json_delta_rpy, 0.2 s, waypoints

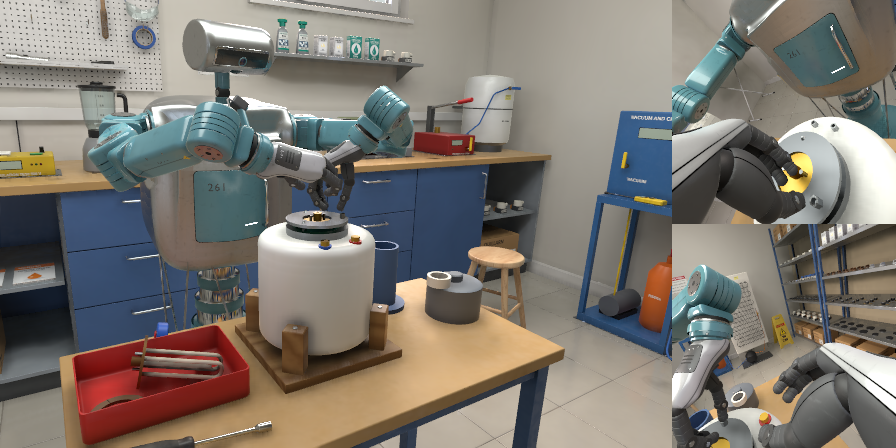R 596 -4 1090, -58 58 -57, 71 71 0, 36, tips 15 21 124, 24 72 125, 6 72 125. L 500 93 1029, 0 0 -100, 66 75 1, 18, tips 15 -30 125, 24 -63 125, 6 -63 125. Base. Camera 1330 -410 1243, -82 51 -26, 52 85 3

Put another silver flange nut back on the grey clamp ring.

{"right": {"position": {"x": -0.2, "y": 0.6, "z": 0.0}, "grip": 0.37, "thumb": {"thumb_x": 0.1, "thumb_y": 0.0, "thumb_z": 0.0}, "index": {"index_x": 0.0, "index_y": -0.2, "index_z": 0.0}, "middle": {"middle_x": 0.0, "middle_y": 0.1, "middle_z": 0.0}}, "left": {"position": {"x": -43.9, "y": -7.5, "z": -1.0}, "rotation": {"roll": 0.0, "pitch": 0.0, "yaw": 17.5}, "thumb": {"thumb_x": 0.1, "thumb_y": 0.2, "thumb_z": 0.0}, "index": {"index_x": 0.0, "index_y": -0.2, "index_z": 0.0}, "middle": {"middle_x": 0.0, "middle_y": -0.1, "middle_z": 0.0}}, "base": {"forward": 0.0, "left": 0.1, "turn_left": 0.0}}
